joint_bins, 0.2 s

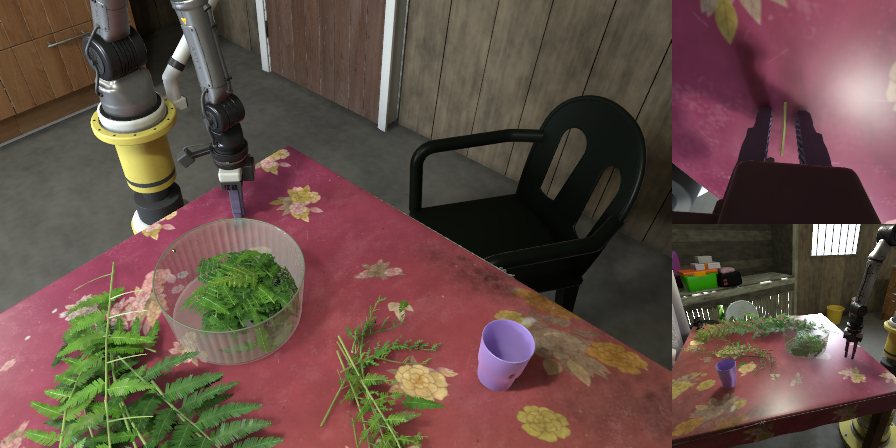R joints -5 15 39 114 0 12 -41, 300 24 13, 0 0 -100, 72 -69 0, 21. Camera 999 -436 768, -49 53 -69, 73 69 0

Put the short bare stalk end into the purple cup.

128 129 128 127 128 127 128 66
